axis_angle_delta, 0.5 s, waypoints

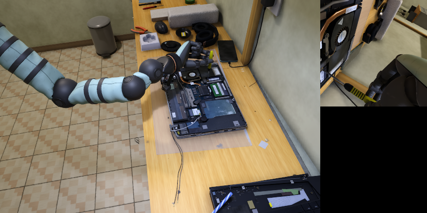R 710 -9 121, 98 -9 -18, 9 100 -2, 4, tips 15 36 124, 21 55 125, 5 54 125, -12 43 56, -28 40 51. Base. Camera 495 -667 610, 2 69 -73, 99 -12 -8

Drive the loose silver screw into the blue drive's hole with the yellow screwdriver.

position: -0.2 0.3 -0.3; rotation: 0.00 -0.01 -1.00 22.6; gripper: 0.0; thumb: 0.5 3.3 -1.7; index: -0.2 -2.0 -1.0; middle: 0.0 -1.5 -0.8; ring: 0.0 0.0 0.1; little: 0.0 0.0 0.0
base: 0.0 0.0 0.0
